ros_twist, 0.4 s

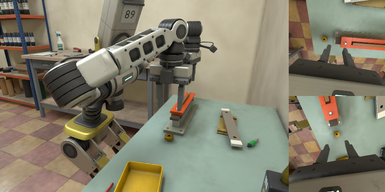R 358 -250 977, 0 0 -100, 100 -9 0, 50. L 381 61 978, 1 0 -100, -24 -97 0, 38. Base. Camera 466 -777 1197, -32 89 -34, 94 33 -1

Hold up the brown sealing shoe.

right_twist: {linear: {x: 0.000, y: 0.000, z: 0.001}, angular: {x: 0.00, y: 0.00, z: 0.00}}
right_gripper: {position: 0.053}
left_twist: {linear: {x: -0.005, y: -0.206, z: 0.000}, angular: {x: 0.01, y: 0.03, z: 0.67}}
left_gripper: {position: 0.032}
cmd_vel: {linear: {x: 0.000, y: 0.000}, angular: {z: 0.000}}
